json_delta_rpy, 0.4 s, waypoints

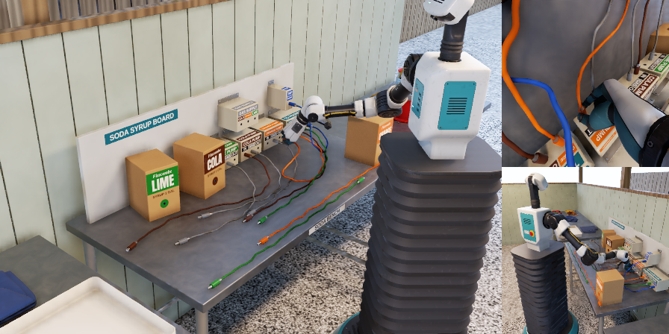R 407 -645 60, 24 -74 -62, 55 63 -54, 2, tips 15 35 124, 16 59 125, 6 45 63, -10 43 56, -22 42 50. Base. Camera 630 1645 1053, -2 -90 -44, -100 2 1

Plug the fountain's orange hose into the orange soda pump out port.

{"arm": {"position": {"x": 10.6, "y": -8.7, "z": -1.1}, "rotation": {"roll": 0.5, "pitch": 0.9, "yaw": 1.0}, "grip": 0.01, "thumb": {"thumb_x": 3.8, "thumb_y": 28.2, "thumb_z": -12.4}, "index": {"index_x": 6.1, "index_y": -28.1, "index_z": -13.7}, "middle": {"middle_x": 0.0, "middle_y": 0.0, "middle_z": -0.2}, "ring": {"ring_x": -0.1, "ring_y": 0.3, "ring_z": -0.1}, "little": {"little_x": 0.9, "little_y": -0.8, "little_z": 0.6}}}
